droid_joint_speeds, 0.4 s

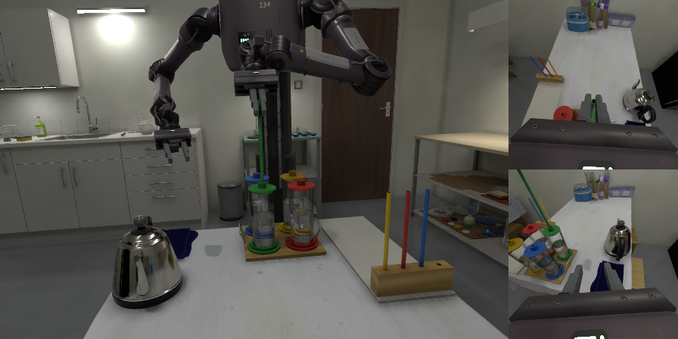R joints -32 56 -17 115 -8 -2 33, 397 -189 239, 65 54 -53, 64 -77 0, 40. L joints 28 30 -56 121 -23 -101 100, 478 95 375, 66 27 -71, 37 -93 0, 7. Torso joints 935. Base. Camera 1196 294 395, -93 -29 -22, -28 96 -4

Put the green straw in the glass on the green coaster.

[0.00, 0.00, 0.00, 0.00, 0.00, 0.00, 0.00, 0.64, 0.02, 0.02, -0.05, -0.02, 0.00, 0.03, 0.05, 0.93, 0.000, 0.000, 0.000, 0.000]
